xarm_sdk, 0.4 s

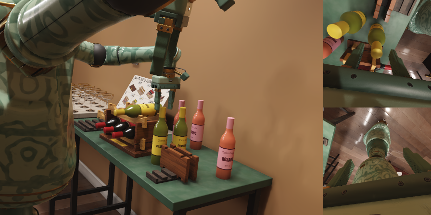R 277 -269 451, -9 12 -99, -48 -88 -7, 110. L 515 340 238, -1 0 -100, -94 -34 1, 56. Base. Camera 69 -852 495, 34 92 -20, 94 -33 9
right.set_servo_cartesian([277.2, -269.0, 451.0, -176.2, 8.1, -28.0])
right.set_gripper_position(850)
left.set_servo_cartesian([515.2, 340.0, 238.5, 179.6, 0.2, -70.4])
left.set_gripper_position(432)
base.move(0.0, 0.0, 0.0)

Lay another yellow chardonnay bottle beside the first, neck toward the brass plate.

right.set_servo_cartesian([277.2, -268.9, 450.9, -176.2, 8.1, -28.0])
left.set_servo_cartesian([514.9, 340.4, 196.0, 179.8, 0.2, -70.4])
base.move(0.1, 0.1, 0.0)
